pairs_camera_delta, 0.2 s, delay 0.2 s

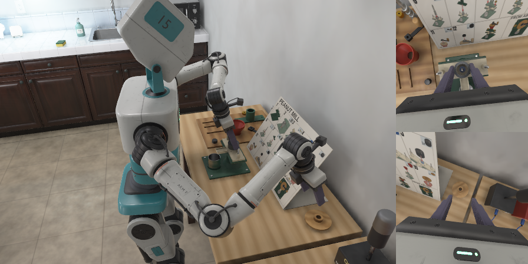R 377 204 1010, 41 64 65, 42 50 -76, 60. L 159 48 1362, 34 74 58, 21 54 -81, 48. Base. Camera 924, -3 -83 -56

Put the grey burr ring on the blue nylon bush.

R: position x=+0 y=+0 z=+0 | L: position x=+0 y=+6 z=+4 grip=-10
